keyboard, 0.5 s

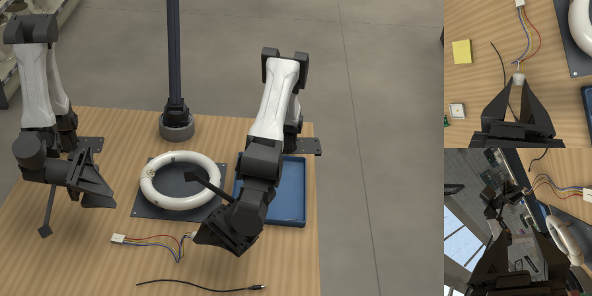R -229 799 762, 99 7 -14, -3 96 29, 48. L -38 851 708, -46 88 -8, 50 34 80, 21. Camera 933, 1 65 76, 100 -1 0

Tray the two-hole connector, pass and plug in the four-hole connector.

L> a33 r18 w20 k8 e13 j14 x10
